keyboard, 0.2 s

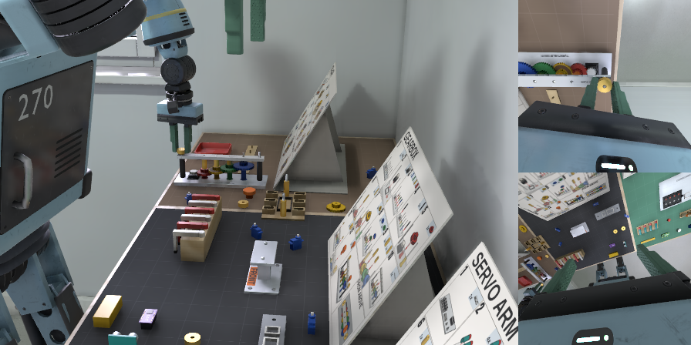R -16 121 857, 0 100 0, -24 0 -97, 110. L -204 505 1543, 0 100 1, -95 -1 31, 25. Base. Camera 600, 0 35 94, 100 0 0

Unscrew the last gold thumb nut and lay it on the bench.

L> q24 x11
